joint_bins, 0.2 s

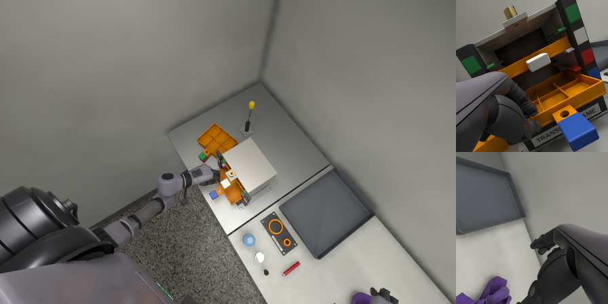R joints -36 30 126 -6 -59 14, 299 -424 260, -4 -39 -92, 100 6 -7, 96, tips 15 -12 123, 26 105 124, 5 106 125, -16 106 122, -40 102 103. L joints -20 9 67 -61 32 65, 337 213 84, 31 -34 -89, -86 30 -41, 0, tips 15 -42 124, 21 -55 126, 5 -54 125, -12 -43 56, -28 -41 51. Torso joints 707. Base. Head 39 69. Camera 203 35 994, 28 23 -93, 63 -78 0

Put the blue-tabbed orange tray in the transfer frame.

128 128 128 128 128 128 255 128 128 128 128 128 128 128 128 128 128 128 128 128 128 128 135 126 123 123 127 131 0 128 128 128 128 128 128 128 128 128 128 128 128 128 128 128 128 128 128 128 128 128
